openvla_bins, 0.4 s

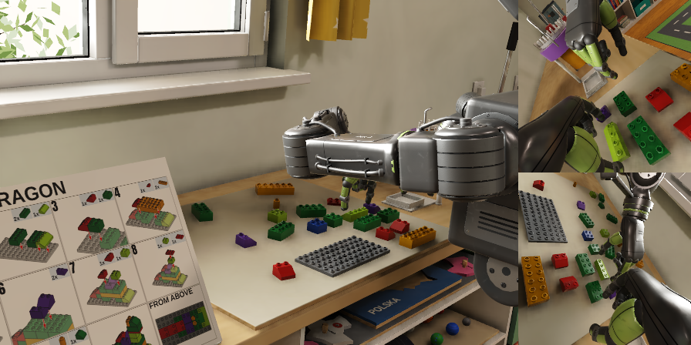R 367 40 1590, -5 96 28, -99 -7 7, 29, tips 15 17 124, 16 77 125, 6 44 74, -10 41 66, -22 39 60. L 228 67 1599, -6 96 29, -72 16 -67, 49, tips 15 -3 124, 15 -90 126, 6 -44 75, -10 -40 66, -22 -39 59. Base. Camera 558, 6 -96 -28

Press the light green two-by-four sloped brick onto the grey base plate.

127 128 128 128 128 128 77 128 128 128 128 128 128 128 128 128 128 128 128 128 128 128 128 147 134 128 128 128 129 128 128 128 128 128 128 128 128 128 128 128 128 128 128 128 128 128 128
